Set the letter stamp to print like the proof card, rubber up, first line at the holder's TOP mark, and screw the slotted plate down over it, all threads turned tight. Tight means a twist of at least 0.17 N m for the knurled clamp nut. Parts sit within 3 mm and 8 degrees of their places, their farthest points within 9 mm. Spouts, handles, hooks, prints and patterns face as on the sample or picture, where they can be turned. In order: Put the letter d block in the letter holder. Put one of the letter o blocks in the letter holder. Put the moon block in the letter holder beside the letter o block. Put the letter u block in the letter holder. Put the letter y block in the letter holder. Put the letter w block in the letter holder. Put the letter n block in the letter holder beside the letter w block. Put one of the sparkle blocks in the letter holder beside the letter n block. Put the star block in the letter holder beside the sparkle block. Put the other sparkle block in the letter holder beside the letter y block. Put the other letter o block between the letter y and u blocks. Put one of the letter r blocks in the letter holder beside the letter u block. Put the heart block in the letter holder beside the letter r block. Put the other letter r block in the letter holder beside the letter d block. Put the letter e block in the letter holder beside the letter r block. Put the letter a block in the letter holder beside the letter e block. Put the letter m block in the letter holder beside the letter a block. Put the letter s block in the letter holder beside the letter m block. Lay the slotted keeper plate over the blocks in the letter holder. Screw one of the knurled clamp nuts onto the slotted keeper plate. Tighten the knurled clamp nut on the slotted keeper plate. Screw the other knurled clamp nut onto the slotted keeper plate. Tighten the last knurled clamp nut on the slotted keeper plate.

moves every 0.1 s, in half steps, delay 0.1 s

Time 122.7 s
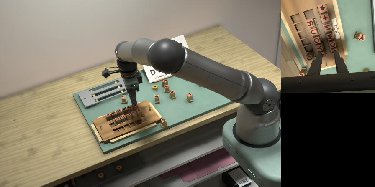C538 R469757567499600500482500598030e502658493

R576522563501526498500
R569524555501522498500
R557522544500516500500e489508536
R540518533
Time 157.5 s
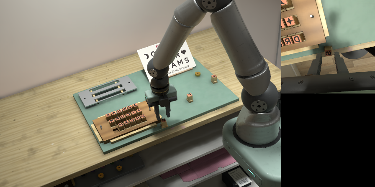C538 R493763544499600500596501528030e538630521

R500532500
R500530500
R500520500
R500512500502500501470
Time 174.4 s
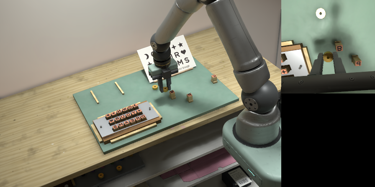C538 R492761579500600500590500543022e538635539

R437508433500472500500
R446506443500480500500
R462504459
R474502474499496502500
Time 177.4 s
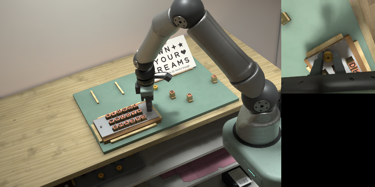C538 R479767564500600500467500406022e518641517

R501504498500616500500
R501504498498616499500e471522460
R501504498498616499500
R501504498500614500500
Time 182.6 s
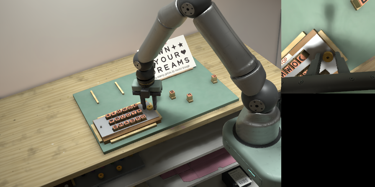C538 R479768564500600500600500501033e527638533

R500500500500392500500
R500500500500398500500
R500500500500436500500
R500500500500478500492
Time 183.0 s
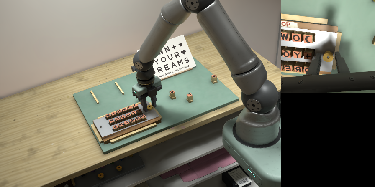C538 R480767564500600500571500570033e530638538

hold
R500500500500502500492
hold
R500500500500508500500
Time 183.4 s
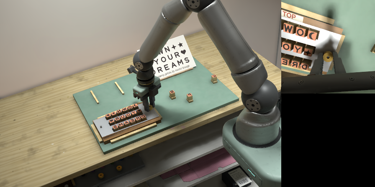C538 R479767564500600500569500573022e530638538

R500500500500548500500
R500500500500590500492
R500500500500606500500
R500500500500608500500
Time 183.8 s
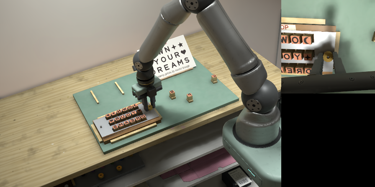C538 R479767564500600500597500525022e528638534

R500500500500610500500
R500502500500612500500
R502502501500612500500
R502502501500610500500
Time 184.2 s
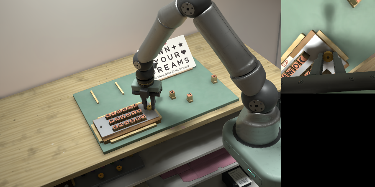C538 R479767564500600500588500453022e525639528

R502502501500610500500e480506465
R502502501500610500500
R503502499500610500500
R503502499500610500500
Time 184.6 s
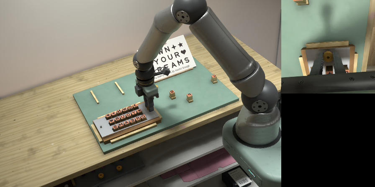C538 R479768564500600500524500403022e521640521

R503502499500610500500
R501502498500610500500
R501502498500610500500
R501502498498610499500e473518461
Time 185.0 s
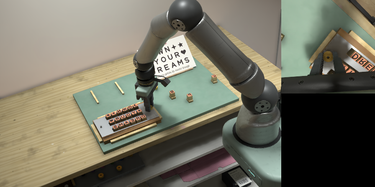C538 R479768564500600500443500418022e516643514

R501502498498610499500
R501502498500610500500
R501502498500610500500
R501502498498610499500
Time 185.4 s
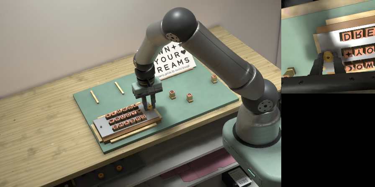C538 R479768564500600500400500499022e511647506

R501502498500610500500
R501502498500610500500e472532458
R501502498500610500500
R499502497500610500500
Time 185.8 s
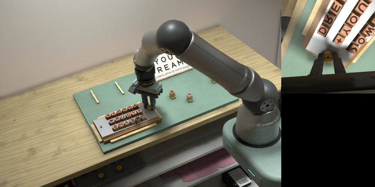C538 R480768564500600500433500574022e506653497

R498502499500610500500
R498502499500610500500
R500502500500610500500e476540468
R500502500500610500500
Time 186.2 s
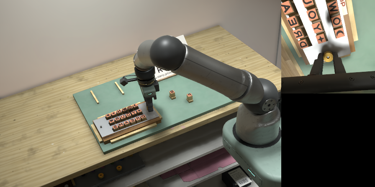C538 R480768564500600500510500599022e501661490

R500502500500610500500
R500502500500610500500
R500502500500610500500e480542475
R500502500500602500500
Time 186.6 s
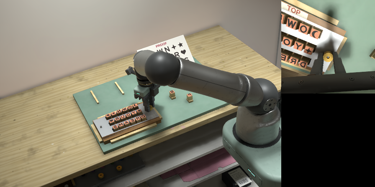C538 R479768564500600500575500567022e496670484

R500502500500562500500
R500502500500522500500
hold
hold
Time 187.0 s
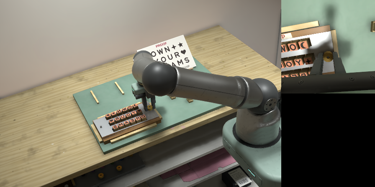C538 R479768564500600500594500533022e495672482

R500500500500498500511
hold
hold
hold
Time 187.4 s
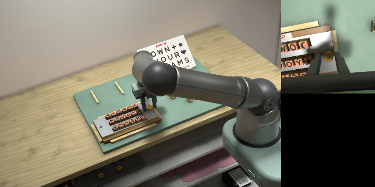C538 R479768564500600500594500534033e495672482

R500500500500492500500
R500500500500454500500
R502500501500412500500e511474517
R502500501500394500500
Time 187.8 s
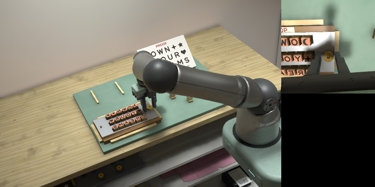C538 R480768564500600500577500564033e497669484

R500500500500392500500
R500498500500392500500
R500500500500390500500e519466526
R500500500500390500500
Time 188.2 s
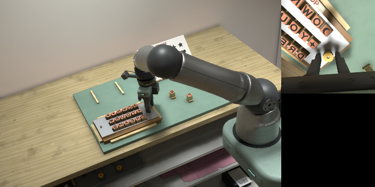C538 R480768564500600500505500600033e501661490

R500500500500390500500
R500498500500390500500
R500500500500390500500
R500500500500392500500e520472532
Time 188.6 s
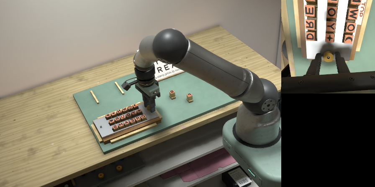C538 R479768564500600500429500570033e506653498

R500500500500392500500
R500500500500390500500
R499500502500390500500
R500500500500392500500
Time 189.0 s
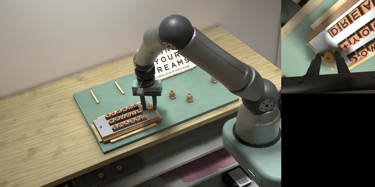C538 R479768564500600500401500483033e511647506

R500500500500392500500
R502500501500390500500
R500498500500390500500
R500498500500392500500e519488526
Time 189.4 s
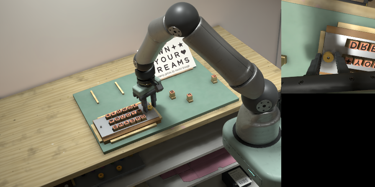C538 R479768564500600500438500422033e516642515

R500500500500392500500
R500500500500390500500
R500500500500390500500
R500500500500392500500
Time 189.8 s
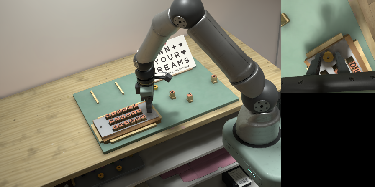C538 R479768564500600500527500404033e520640521

R500500500500392500500
R500500500500390500500
R500500500500390500500
R500500500500392500500
